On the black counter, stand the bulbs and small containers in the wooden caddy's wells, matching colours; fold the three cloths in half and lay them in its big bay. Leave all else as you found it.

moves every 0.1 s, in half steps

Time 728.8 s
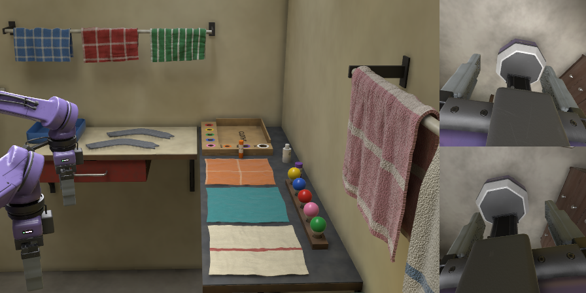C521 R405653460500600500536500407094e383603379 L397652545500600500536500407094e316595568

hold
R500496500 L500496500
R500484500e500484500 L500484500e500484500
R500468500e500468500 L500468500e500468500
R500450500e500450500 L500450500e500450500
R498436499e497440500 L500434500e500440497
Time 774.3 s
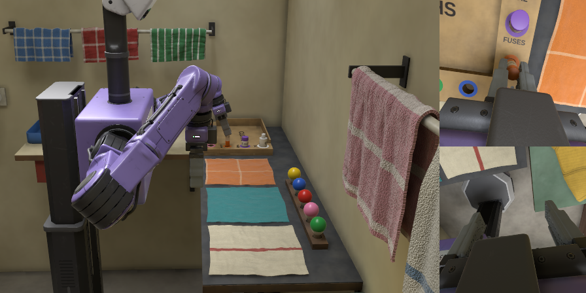C521 R482628522500600500504500400094e442611459 L504672737534594501504499400018e409651717

L500508500
L500508500
L500508500
L500508500
L500510500
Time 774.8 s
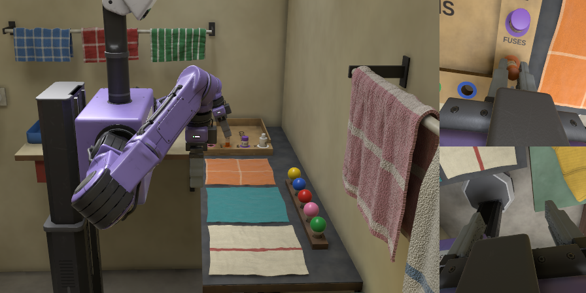C521 R482628522500600500504500400094e442611459 L504674737535594501504499400018e409652717

L500510500
L500510500
L500508500
L500508500
L498508499
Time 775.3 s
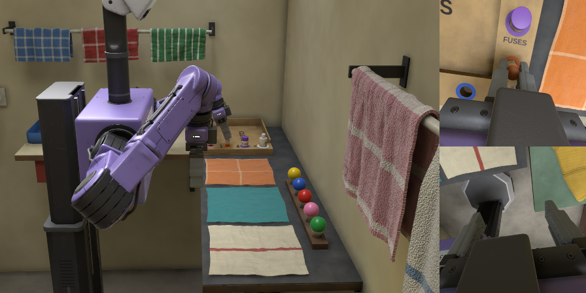C521 R482628522500600500504500400094e442611459 L504676737534594501504499400018e409652716

L498508499
L500508500
L500508500
L500508500
L500508500
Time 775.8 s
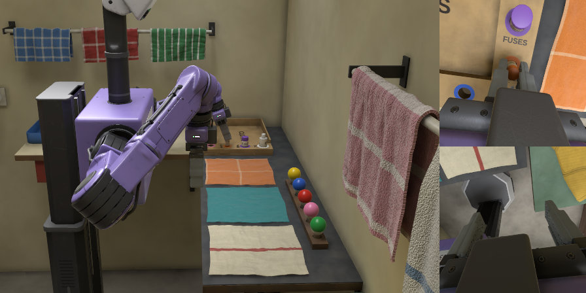C521 R482628522500600500504500400094e442611459 L504678737535594501504499400018e408653716

hold
L500504500
hold
hold
L500502500500500500522
hold
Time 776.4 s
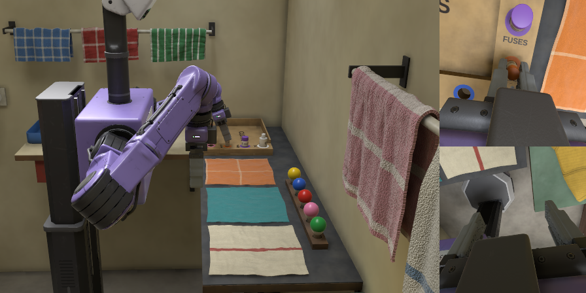C521 R482628522500600500504500400094e442611459 L504678737535594501504500400032e408653716

hold
hold
hold
hold
hold
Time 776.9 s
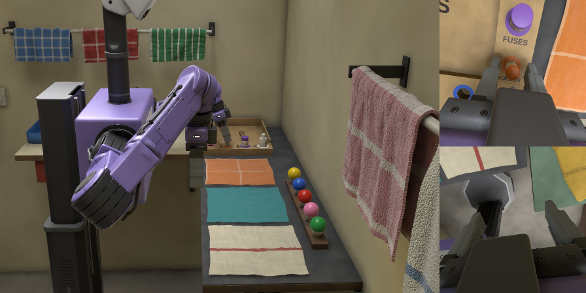C521 R482628522500600500504500400094e442611459 L504678737535594501504500400040e408653716

L497480500e502500501
L493456500e504492505
L488420499501500498500e503480512
L486396495501500496500e503468517
L491390476e505460521
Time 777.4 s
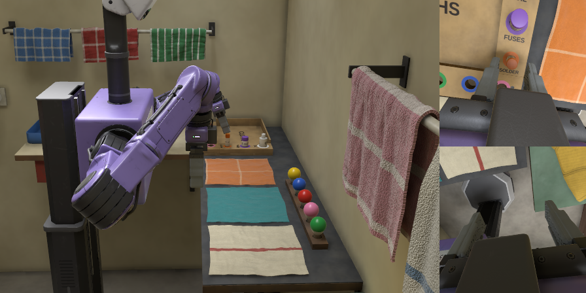C521 R482628522500600500504500400094e442611459 L502667736536593501504500400040e408651717

L501398451501502496500
L519430420
L534462396501502498525
L545484381500502497500
L547496375500504497500e531466518
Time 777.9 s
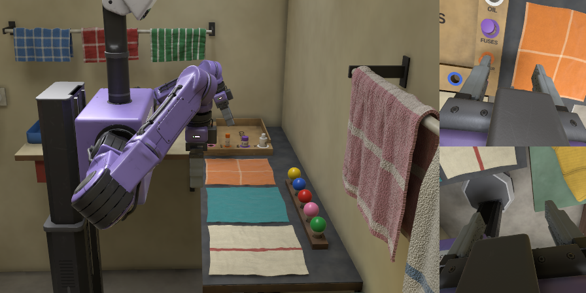C521 R482628522500600500504500400094e442611459 L507655719538593502503501400065e411643721

L546498373e540464520
L546500373500504497500e549454521
L546498373
L549500372500504497500
L549500372
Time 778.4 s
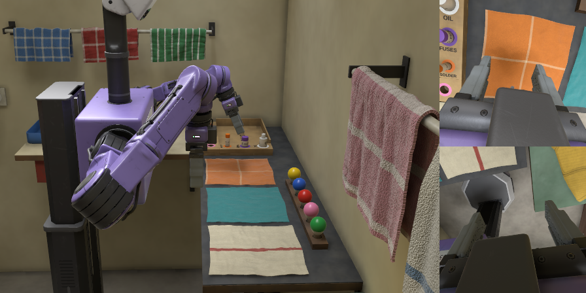C521 R482628522500600500504500400094e442611459 L515655697539592501501501400065e420633725

L549500372497504498500
L546500373497504498500
L546498373498504496500
L548498374
L549498372500504497500
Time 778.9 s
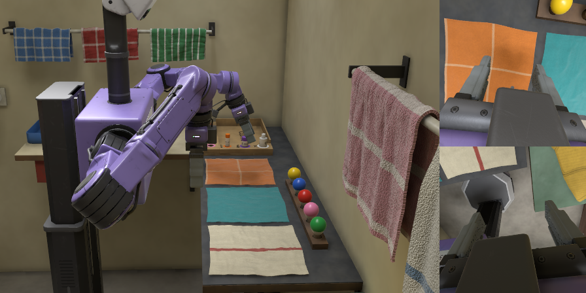C521 R482628522500600500504500400094e442611459 L525655670540592500499501400065e437612726

L549500372
L552502372500504497500
L552506372e613418427
L553512373
L554518376497502498500
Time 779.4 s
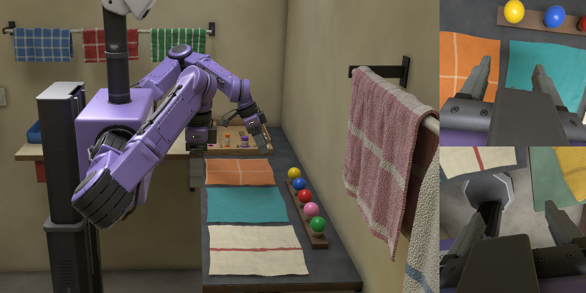C521 R482628522500600500504500400094e442611459 L534656646541591500498501400065e460592713

L555522377497502498500
L557526378e598474401
L559530379e594488395
L559534379e590500395
L558538384e582510391
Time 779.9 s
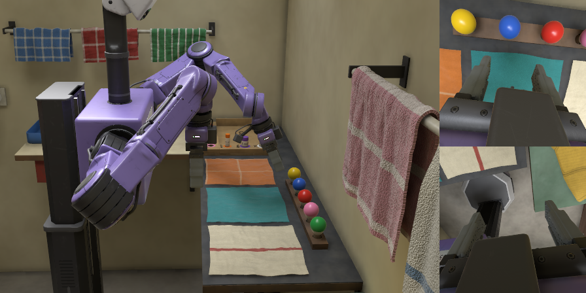C521 R482628522500600500504500400094e442611459 L545662622541591499497500400065e479586693

L555536394e569514399
L549532407e556518410
L540524425e543518425
L531518444e530516445
L520510465
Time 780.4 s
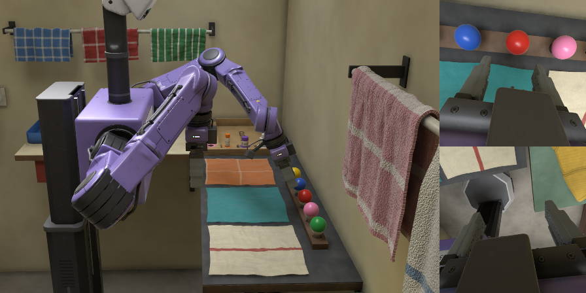C521 R482628522500600500504500400094e442611459 L553668606541591499497500400065e490589676

hold
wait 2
L502500501
hold
L504504501
L509512502
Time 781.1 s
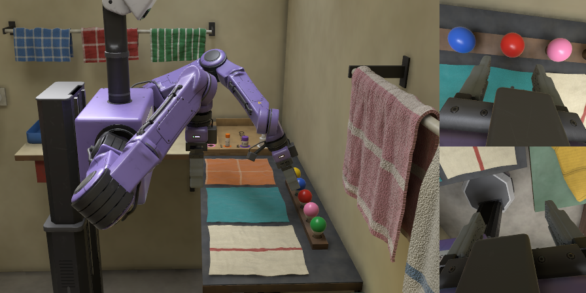C521 R482628522500600500504500400094e442611459 L554668604542591499497500400065e491590674

L516522502
L524534501501500498500
L532542501
L536548502
L535548503e517540490
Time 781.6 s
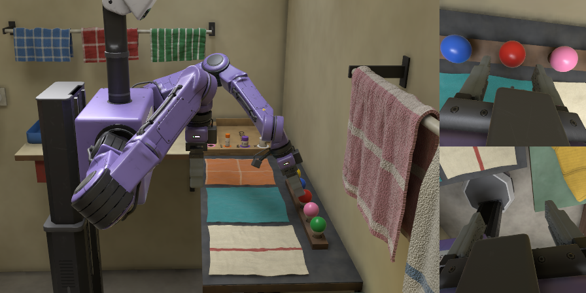C521 R482628522500600500504500400094e442611459 L558673605542591499497500400065e493594671

L530542502498502499500e516538492
L526536502
L520528503
L514518501
L507510500
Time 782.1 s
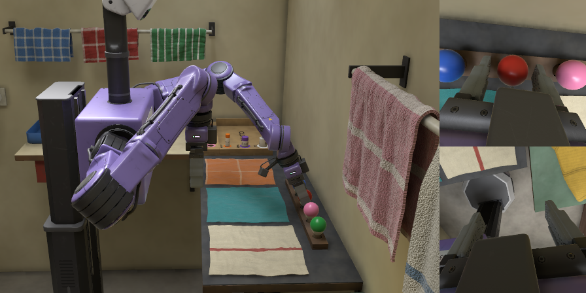C521 R482628522500600500504500400094e442611459 L563681605542591498496500400065e496600670

hold
hold
hold
L500500500500500500497
hold
L500500500500500500497
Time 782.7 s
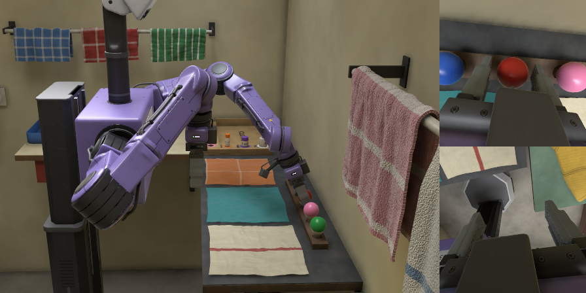C521 R482628522500600500504500400094e442611459 L564682605542591498496500400062e496600669

L500500500500500500497
L500500500500500500497
L500500500500500500497
L500500500500500500497
L500500500500500500497
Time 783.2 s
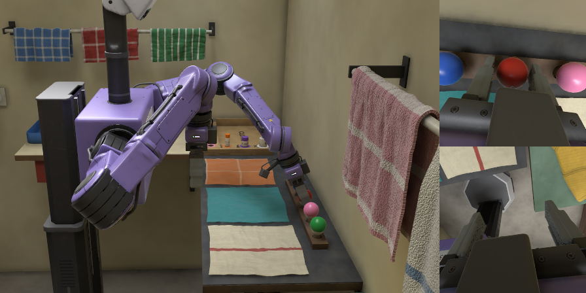C521 R482628522500600500504500400094e442611459 L564682605542591498496500400054e496600669

L500500500500500500497
L500500500500500500497
L499500502500500500497
L499500502500500500497
L499500502500500500497
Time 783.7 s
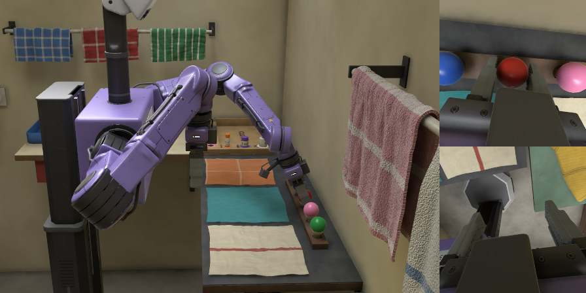C521 R482628522500600500504500400094e442611459 L564682605542591498496500400047e496600669

L500498500500500500497
L500500500500500500497
hold
L500500500500500500497
L500500500500500500497
L500500500500500500497
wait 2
L500494500
L500488500
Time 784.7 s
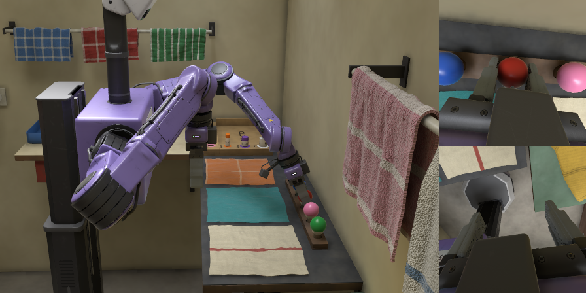C521 R482628522500600500504500400094e442611459 L564682605542591498496500400043e496600669

L500478500
L500470500
L500464500
L498464499500498500500
L500466500e494488505
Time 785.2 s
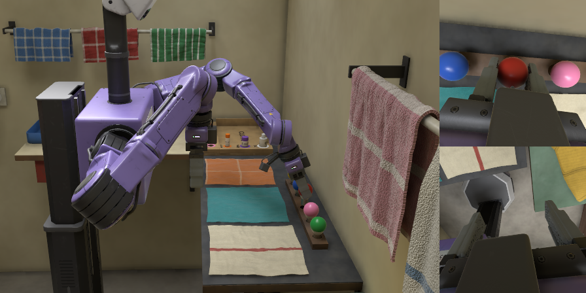C521 R482628522500600500504500400094e442611459 L564676605542591498497500400043e495597670

L500470500
L499478502
L499482502
hold
L500494500
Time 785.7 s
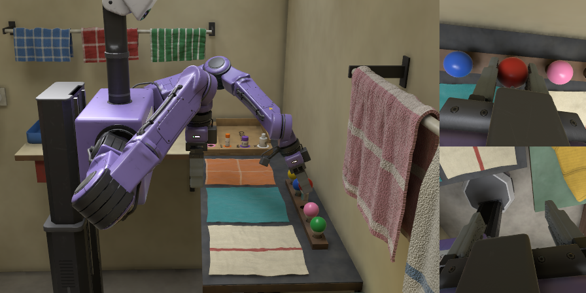C521 R482628522500600500504500400094e442611459 L564672605542591499497500400043e494596670

hold
hold
L496480499
L487456501
L475422504e479460519
L463402513500498500500e469450532
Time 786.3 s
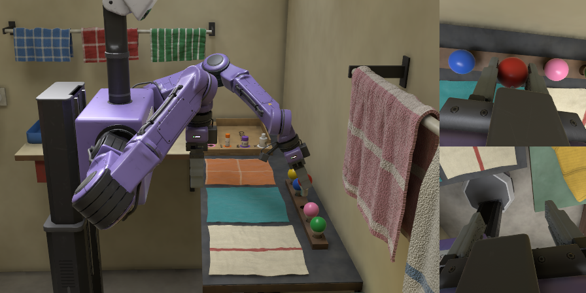C521 R482628522500600500504500400094e442611459 L563668605542591499497500400043e493592671

L452410545500492500497e458448551
L445432579500484500497e448454571
L441462608500478500500e439464587
L439480621500476500500e436478594
L438492628500476503500e430486595
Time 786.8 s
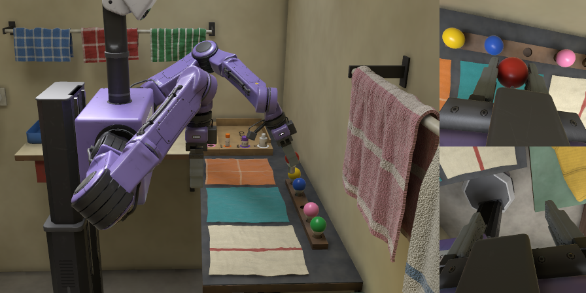C521 R482628522500600500504500400094e442611459 L553654619543590502506500400043e483584685

L437496630500474503500e426494594
L437498630500474503500e421504594
L437500630502474501500e418512591
L437500630502474501500e412520589
L439500631502474501500e409530587
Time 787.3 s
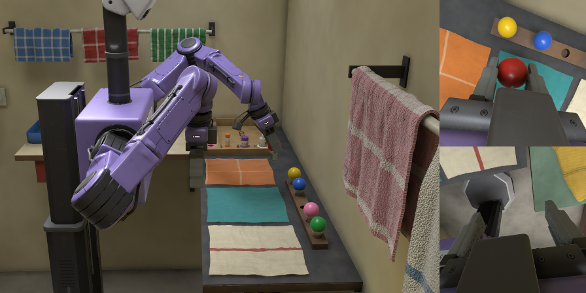C521 R482628522500600500504500400094e442611459 L541653644542590509523500403043e468585704

L439498631502474501500e404542583
L439498631502474501500
L439498631502474501500
L439500631500474503500
L441500631500474503500
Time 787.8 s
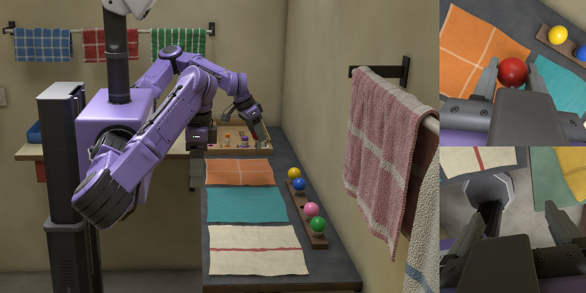C521 R482628522500600500504500400094e442611459 L529652670540590516539500408043e448595719

L441502631499474502500
L444502630500474500500
Re502500501 L446504631502474501500e416646523
L447504633502474501500e426638506
L450504637503472502500e432624495
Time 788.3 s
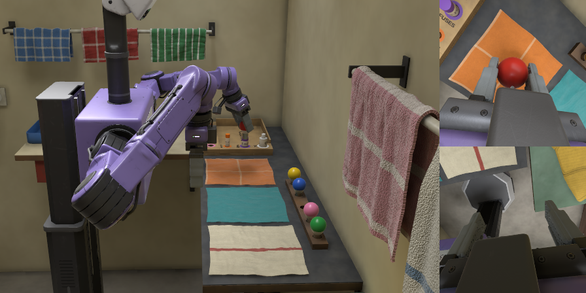C521 R482628522500600500504500400094e442611459 L520652692537590521552499414043e430621727

L448504638502472501500e436608486
L450506639502472501500
L450506639502474501500
L452508641503474502500
L453508639502474501500
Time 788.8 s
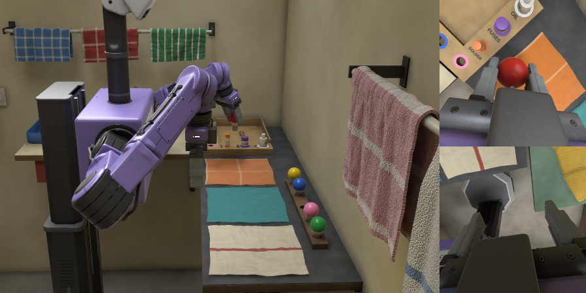C521 R482628522500600500504500400094e442611459 L510653721532591528567499426043e419640724

L454508637502474501500
L456506639502474501500
L456506639502474501500
L456506639502474501500
L456506639502474501500
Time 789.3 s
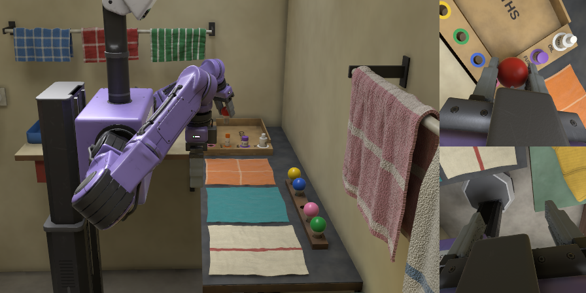C521 R482628522500600500504500400094e442611459 L502654747527591533578499438043e415645721

L456506639502474501500
L456506639502474501500
L454506637502474501500e501478508
L454506637502474501500e507474510
L454506637502476501500
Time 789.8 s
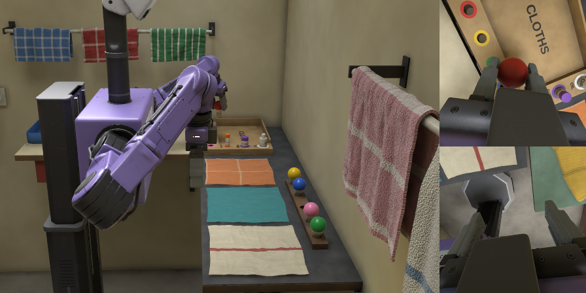C521 R482628522500600500504500400094e442611459 L494655774520591537588500452043e415643722

L456504639502476501500
L457506637502476501500
L456508634503474500500
L459528624503476500500
L464550610503480500500
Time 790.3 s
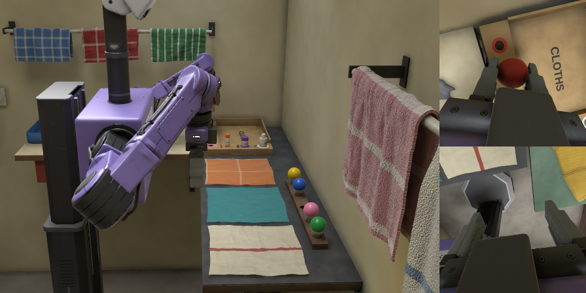C521 R482628522500600500504500400094e442611459 L486657800514591539594500467043e420635725

L473574577502486501500
L484584545
L490580520
L495566506
L498542503
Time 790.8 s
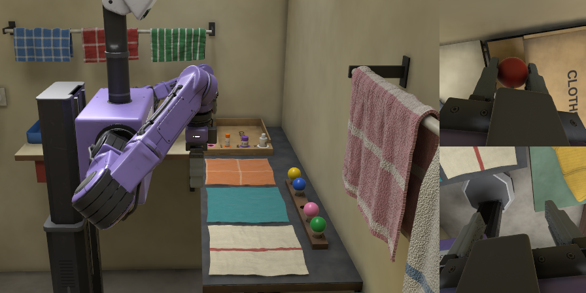C521 R482628522500600500504500400094e442611459 L483671810511591540596500473043e422633725

hold
L500508500
hold
hold
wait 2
L501504498
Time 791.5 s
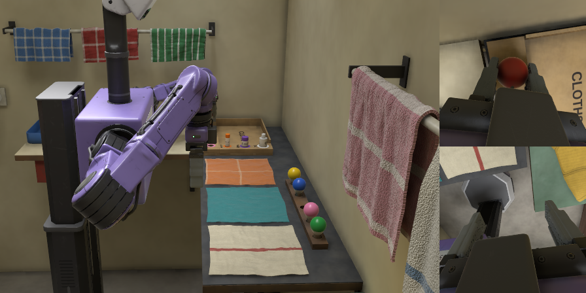C521 R482628522500600500504500400094e442611459 L483674810511591541596500473043e421634725

L500506497
L500510497
L500508500
L500508500
L500508500
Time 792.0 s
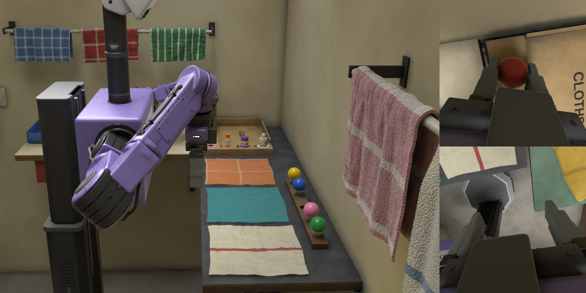C521 R482628522500600500504500400094e442611459 L483675810511591541596500473043e421634725

L500510500
L500510500
L500510500
L500508500
L500508500
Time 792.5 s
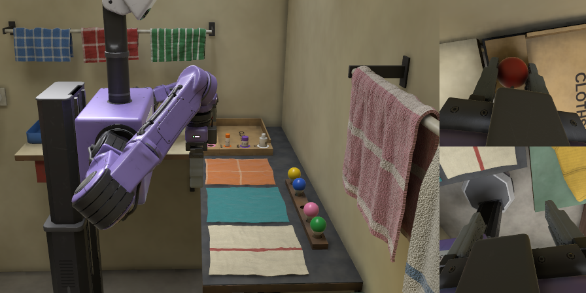C521 R482628522500600500504500400094e442611459 L483677810511591541596500473043e421634725

L498510499
L498510499
L500510500
L500508500
L500508500
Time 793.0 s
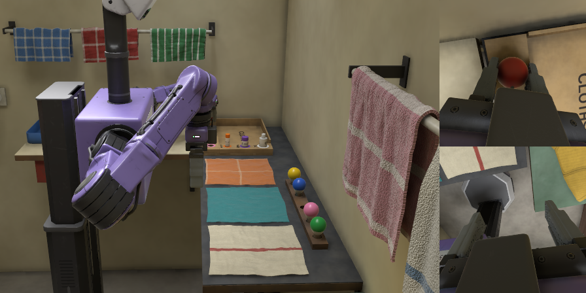C521 R482628522500600500504500400094e442611459 L483679810511591540596500473043e421635725

L501508498
L501510498
L500510500
L500508500
hold
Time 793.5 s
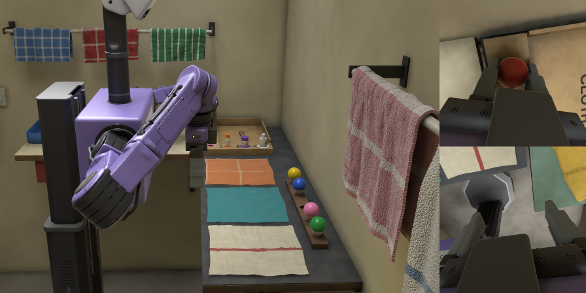C521 R482628522500600500504500400094e442611459 L483681809511591541596500473043e421635725

hold
hold
L500500500501500498520
hold
hold
